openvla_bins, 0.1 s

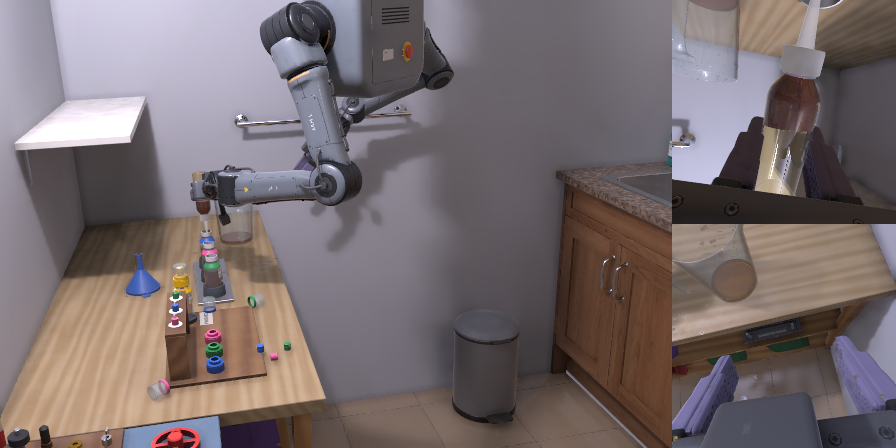R -124 -155 2224, -61 78 15, -15 -31 94, 94. L -376 -83 1918, -43 9 90, -89 11 -44, 37. Base. Camera 717, -3 -95 -31

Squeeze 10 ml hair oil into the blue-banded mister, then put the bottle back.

128 128 128 128 128 128 255 128 128 128 128 128 128 77 128 128 128
